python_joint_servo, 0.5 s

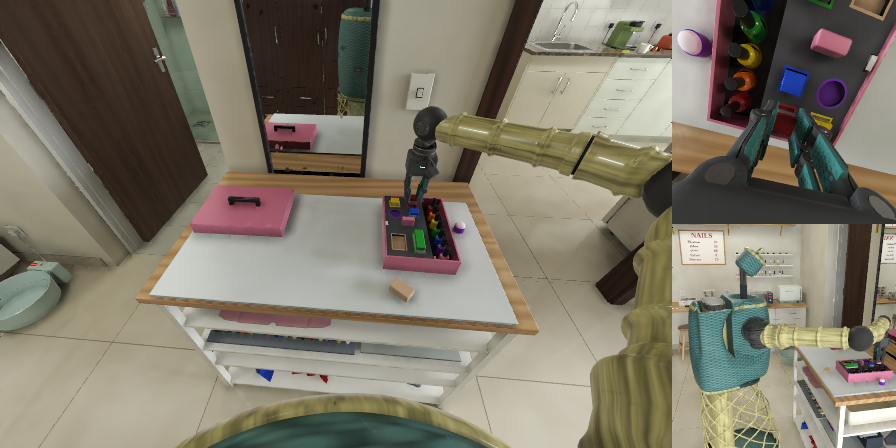R joints 102 53 76 94 97 85 -128, 796 -343 101, -1 0 -100, 21 98 0, 25. Torso joints 583. Base. Head -7 43. Camera 133 -11 617, 73 -9 -68, -12 -99 0
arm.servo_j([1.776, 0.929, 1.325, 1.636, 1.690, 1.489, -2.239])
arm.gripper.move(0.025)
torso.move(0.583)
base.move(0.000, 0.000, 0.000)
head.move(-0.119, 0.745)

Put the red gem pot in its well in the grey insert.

arm.servo_j([1.766, 0.930, 1.318, 1.635, 1.684, 1.475, -2.240])
arm.gripper.move(0.018)
head.move(-0.118, 0.745)
